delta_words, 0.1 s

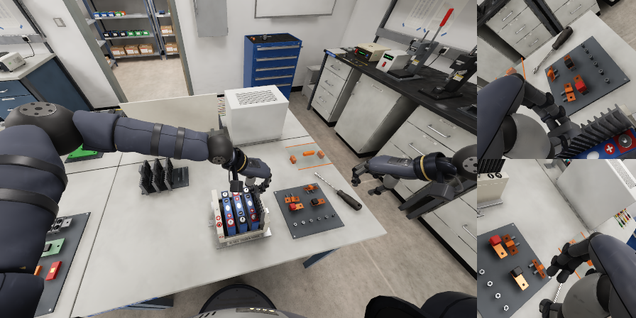R 381 434 282, 0 100 0, -62 0 79, 27, tips 15 26 124, 24 68 125, 6 68 125, -10 40 66, -21 39 60. L 64 484 305, 4 100 -3, -97 3 -25, 7, tips 15 -34 124, 24 -55 126, 6 -56 125, -10 -43 56, -22 -42 50. Base. Camera 677, 0 74 67, 100 0 0

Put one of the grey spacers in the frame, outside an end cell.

R right 0 open 1t500499500r500500500l500500500 L down 32 away 1 tipaway 0 close 7t503483494i497511496m500507496r500500500l501500500 B500500500
